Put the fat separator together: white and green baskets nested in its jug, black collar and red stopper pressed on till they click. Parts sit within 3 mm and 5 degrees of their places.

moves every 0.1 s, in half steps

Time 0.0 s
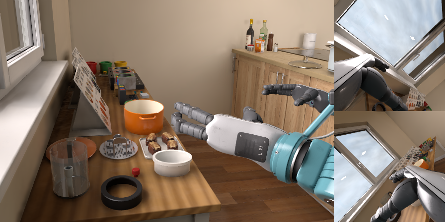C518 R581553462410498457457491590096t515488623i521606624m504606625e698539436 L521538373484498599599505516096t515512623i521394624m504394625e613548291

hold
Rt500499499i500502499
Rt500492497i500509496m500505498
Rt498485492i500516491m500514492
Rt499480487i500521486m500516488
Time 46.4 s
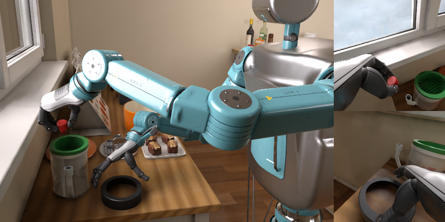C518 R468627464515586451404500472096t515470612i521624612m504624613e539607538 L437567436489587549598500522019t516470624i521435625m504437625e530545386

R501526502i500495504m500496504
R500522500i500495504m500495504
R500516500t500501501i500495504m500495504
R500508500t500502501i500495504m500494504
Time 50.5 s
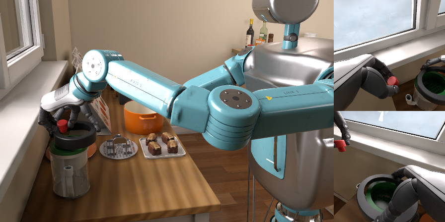C518 R431589476514586451404500473096t516478618i522613620m504613622e509577532 L437567436489587549598501522019t516471624i521435625m504438625e530545386

R473512496496502499500
R480512498496500501500
R489512498
R497514499t500525506i497479505
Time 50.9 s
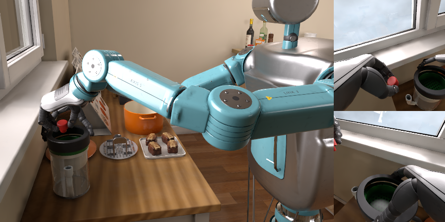C518 R426592476514584448404499473096t516478618i522613620m504613622e508574530 L437567436489587549598500522019t516471624i521435625m504438625e530545386

R500516500
R498520501
R497522499
R497524499
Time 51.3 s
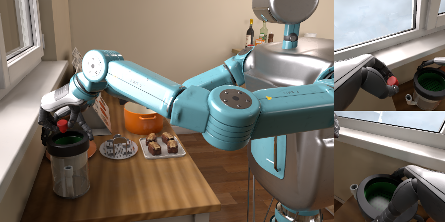C518 R426596475514585448404499473096t516478618i521614619m504613622e508576530 L437567436489587549598500522019t516471624i521435625m504438625e530545386

R497522499
R498516501
R498508501
hold
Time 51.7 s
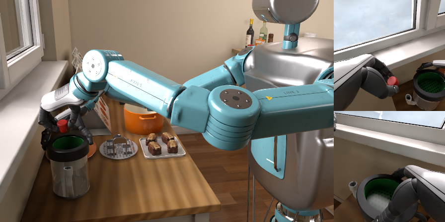C518 R426599475513584448404499473096t517478618i521614619m504613622e509577529 L437567436489587549598501522019t516471624i521435625m504438625e530545386

Rt498523506m502487502
R500504500
hold
R500508500
R500514500
R500518500
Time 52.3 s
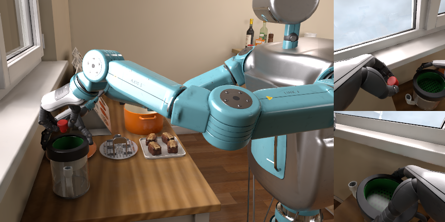C518 R426599475513584448404499473096t517478618i521613619m504613622e509577529 L437567436489587549598501522019t516471624i521435625m504438625e530545386

R500520500
R500524500t495523506i498478506
R502528499
R502532499
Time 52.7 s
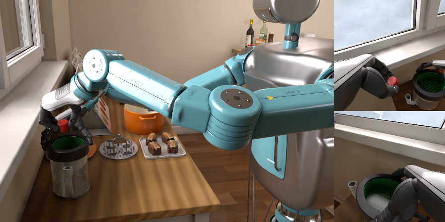C518 R425599475513584448404498473096t519478617i522613619m505612622e509577529 L437567436489587549598501522019t516471624i521435625m504438625e530545386

R502536499t498529507i498480505m499489502
hold
hold
hold
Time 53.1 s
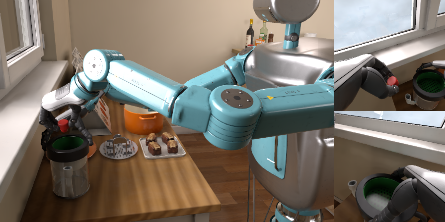C518 R425600476513584448404498473096t521478617i523613619m505612622e509577529 L438567436489587549598501522019t516471624i521435625m504438625e530545386

R501530497 L495514504497494499500
R501528497 L495526510495488498500
R501526497 L494540519493482498500
R501524497 L493548522493478498500
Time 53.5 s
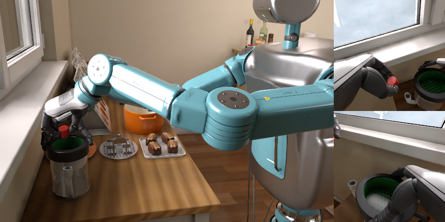C518 R425600476513584448404498473096t520478617i523613619m505612622e509577529 L437573438485589544595501531019t516471624i521435625m504438625e530546388

R501522497 L491556524490472497500
L492560526490470495500
R501524497501502497500 L493560528490470495500
L492558526490472495500
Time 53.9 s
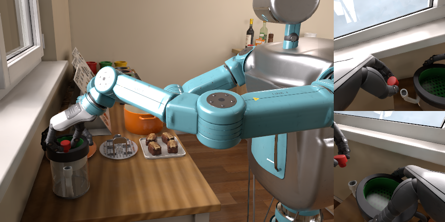C518 R426600476513584448404498473096t520478618i523613619m504612622e509577529 L436584443480591535587500549019t516471624i521435625m504438625e527549397

L493552522490476497500
L494544519492480496500e494500551
L493536515497488497500e497492539
L494530513499494498500
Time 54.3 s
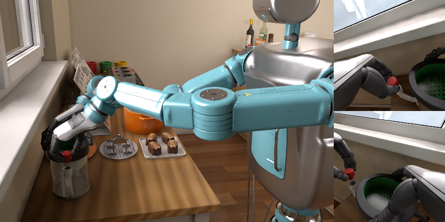C518 R426600476513584448404498473096t520478618i523613619m504612621e509577529 L434593447478594528579501561019t516471624i521435625m504438625e526550408

L496520506
hold
hold
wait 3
L494504500
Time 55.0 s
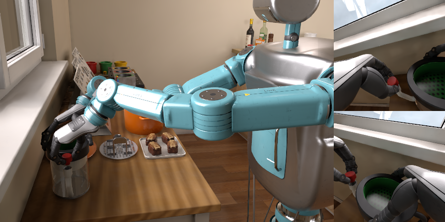C518 R426600476513584448404498473096t520478618i523613619m504612621e509577529 L434595448478594527579500562019t516471624i521435625m504438625e526551410

hold
hold
hold
L496504501496500499500
L496506501492502496500
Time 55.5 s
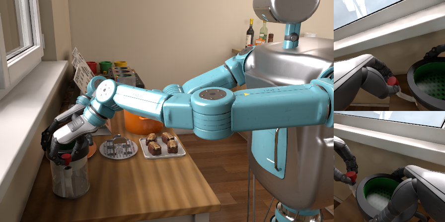C518 R426600476513584448404498473096t520478618i523613619m504612621e509577529 L434596448478594526579501562019t516471624i521435625m504438625e526550411

L496506501489502493500
L496506499487502492500
L499508503489502493500
L498512501
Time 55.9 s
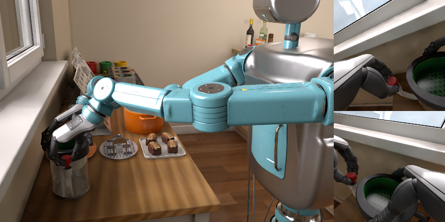C518 R426600476513584448404498473096t520478618i523613619m504612621e509577529 L434596448483597520580502560019t516471624i521435625m504438625e526549418

L497514499
L496514499
L496514501
L498514501
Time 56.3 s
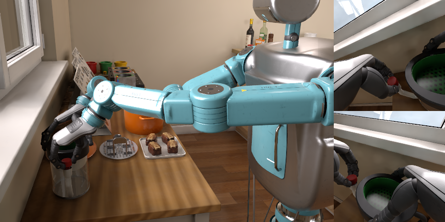C518 R426600476513584448404498473096t520478618i523614619m504612621e509577529 L434599448484597519580502560019t516471624i521435625m504438625e526550419

L497512499
hold
hold
L498502501t500488497i500510497m500503499
